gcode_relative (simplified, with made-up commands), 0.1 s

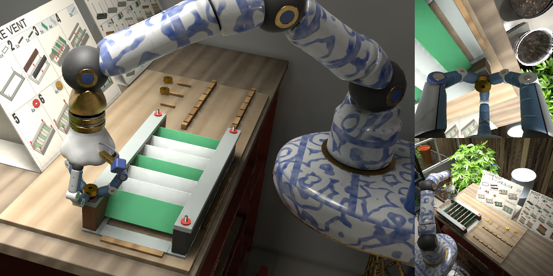R 523 358 83, -1 0 -100, 87 49 -1, 19, tips 0 -20 132, 14 9 131, -14 9 131. Camera 147 1092 707, 19 -84 -51, -96 -28 9

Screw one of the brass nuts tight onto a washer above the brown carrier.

G91 G1 X-0.5 Y-0.4 Z-0.1 A0.1 B0.0 C-12.6 S4.6
